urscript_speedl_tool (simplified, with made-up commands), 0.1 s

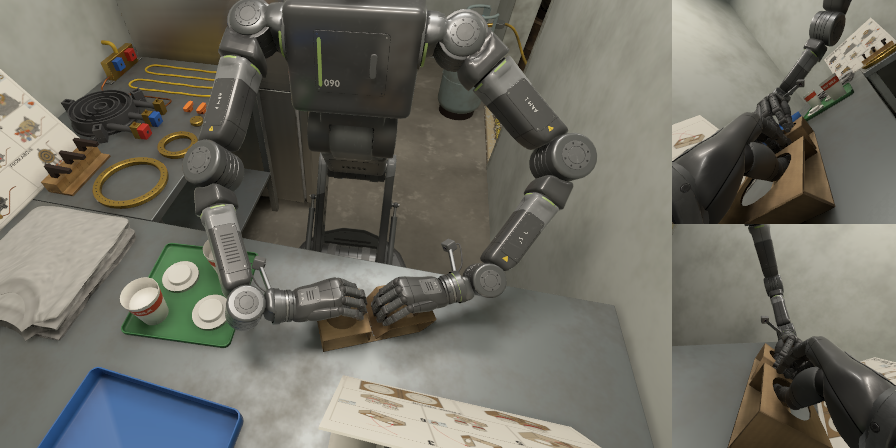R 29 706 380, 61 78 12, 76 -62 16, 16, tips 16 32 125, 21 63 125, 4 63 125, -13 63 122, -28 65 109. L 89 728 382, -69 71 -15, 69 71 14, 0, tips 16 -40 124, 25 -52 125, 4 -52 125, -12 -53 122, -27 -56 109. Base. Camera 763, 0 76 65, 100 0 0

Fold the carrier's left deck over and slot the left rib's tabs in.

right: speedl(in_tool([0.001, -0.005, 0.008, 0.00, 0.00, 0.00]), a=5)
right: rq_move(217)
right: set_thumb([0.000, 0.000, 0.000])
right: set_index([0.000, 0.000, 0.000])
right: set_middle([0.000, 0.000, 0.000])
right: set_ring([0.000, 0.000, 0.000])
right: set_little([0.000, 0.000, 0.000])
left: speedl(in_tool([0.000, 0.000, 0.000, 0.00, 0.00, 0.00]), a=5)
left: rq_move(255)
left: set_thumb([0.000, 0.000, 0.000])
left: set_index([-0.001, 0.010, -0.003])
left: set_middle([0.000, 0.000, 0.000])
left: set_ring([0.000, 0.000, 0.000])
left: set_little([0.000, 0.000, 0.000])
set_base([0.000, 0.000, 0.00])
